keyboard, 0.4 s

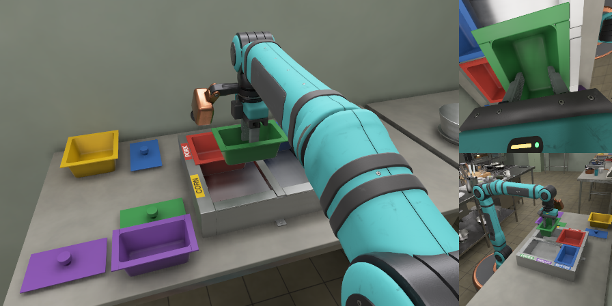R 45 411 645, -1 100 0, 27 0 -96, 49. Camera 585, -1 57 82, 100 1 0

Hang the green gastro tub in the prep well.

> d95 f7 s9 q1 z10
